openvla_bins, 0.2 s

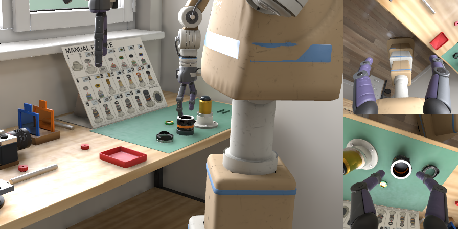R 48 -17 1819, -4 96 26, -42 22 -88, 73, tips 0 -45 146, 0 44 147. L -155 -130 1194, -3 96 26, -5 -26 96, 126, tips 0 75 146, 0 -74 147. Base. Camera 546, 3 -96 -26

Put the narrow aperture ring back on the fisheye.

128 131 128 128 124 126 147 128 128 128 128 128 128 128 128 128 128 128 128 255 128 128 128 128 128 128 128 128 128
